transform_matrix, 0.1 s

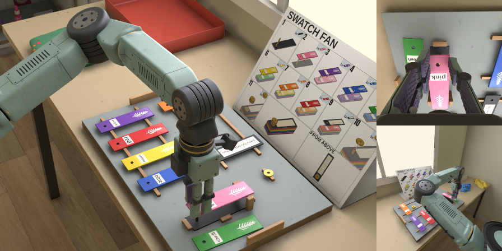R 511 -398 89, 1 0 -100, 27 96 0, 29. Base. Camera -49 -916 903, 56 54 -63, 70 -71 1
matrix: -0.962 0.275 0.005 0.511 0.275 0.962 -0.003 -0.398 -0.006 -0.001 -1.000 0.089; gripper: 0.029
base: 0.000 0.000 0.000

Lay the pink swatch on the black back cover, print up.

matrix: -0.963 0.269 0.005 0.510 0.268 0.963 -0.003 -0.399 -0.005 -0.001 -1.000 0.089; gripper: 0.036
